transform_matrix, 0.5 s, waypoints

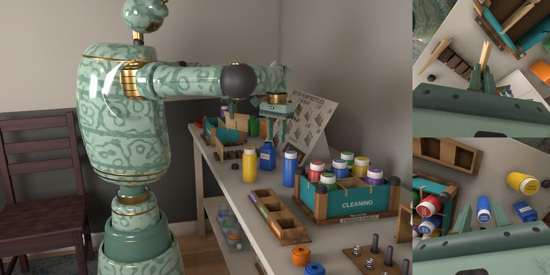R 498 -215 991, -1 0 -100, -50 86 0, 40. L 476 288 963, 1 0 -100, 83 55 0, 5. Base. Camera 79 -1315 1325, 16 95 -27, 98 -17 -4
right matrix: -0.865 -0.502 -0.005 0.498 -0.502 0.865 0.000 -0.215 0.004 0.002 -1.000 0.991; gripper: 0.040
left matrix: -0.551 0.835 0.006 0.476 0.835 0.551 -0.004 0.288 -0.007 0.003 -1.000 0.963; gripper: 0.005
base: 0.000 0.000 0.000

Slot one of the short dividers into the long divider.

right matrix: -0.865 -0.502 -0.004 0.498 -0.502 0.865 -0.001 -0.216 0.004 0.002 -1.000 0.991
left matrix: -0.987 0.160 0.000 0.451 0.160 0.987 -0.001 0.416 0.000 -0.001 -1.000 0.999; gripper: 0.000
